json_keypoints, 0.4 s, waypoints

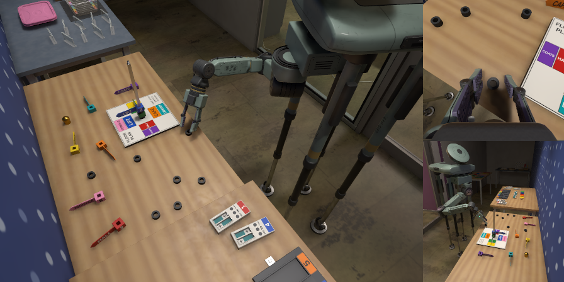R 590 -70 50, 33 47 -82, 82 -58 0, 45. Base. Camera 589 793 944, -8 -65 -76, -99 11 0
{"arm": {"points": [549.7, -126.1, 148.7, 563.1, -51.1, 50.3, 616.4, -89.0, 50.5]}, "base": [0.0, 0.0, 0.000]}

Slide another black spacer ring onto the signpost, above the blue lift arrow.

{"arm": {"points": [548.2, -126.3, 128.2, 571.4, -58.3, 29.9, 605.1, -82.3, 30.0]}}
